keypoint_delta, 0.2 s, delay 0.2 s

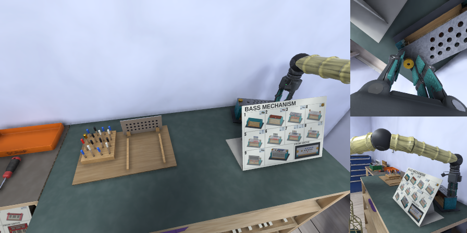R 610 562 783, 1 100 -1, -58 1 82, 31. Base. Head -5 41. Camera 693, 0 65 76, 100 0 0

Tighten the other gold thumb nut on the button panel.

R500500500499501533499500470 B500500500
